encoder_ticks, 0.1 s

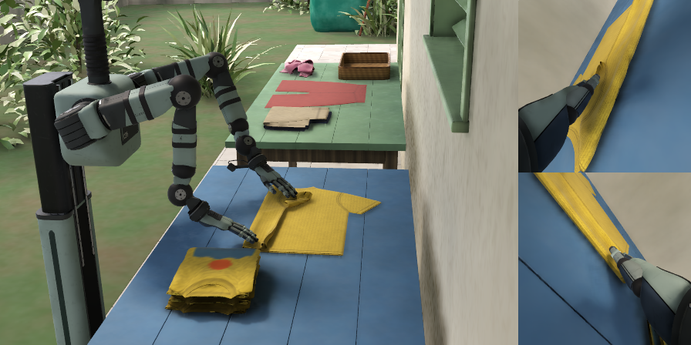R joints 113 -8 13 125 26 55 24, 439 -143 793, 13 0 -99, 99 1 13, 24, tips 47 88 62, 22 120 81, 3 128 86, -15 122 82. L joints 108 40 16 104 -16 15 -73, 514 219 792, 13 -8 -99, -83 54 -15, 25, tips 46 -87 62, 22 -120 81, 3 -129 86, -15 -122 82. Torso joints 725. Base. Camera 850 -1842 1640, -17 93 -34, 99 17 -4
3329,1956,2199,3466,2347,2671,2322,24,47,88,62,22,120,81,3,128,86,-15,122,82,3277,2504,2231,3226,1865,2213,1214,25,46,-87,62,22,-120,81,3,-129,86,-15,-122,82,725,0,0,2048

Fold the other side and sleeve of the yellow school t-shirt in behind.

3333,1958,2194,3457,2330,2661,2306,24,47,87,62,23,120,81,3,128,86,-15,122,82,3272,2493,2240,3214,1871,2211,1226,25,47,-87,62,22,-120,81,3,-129,86,-14,-121,82,725,0,0,2048
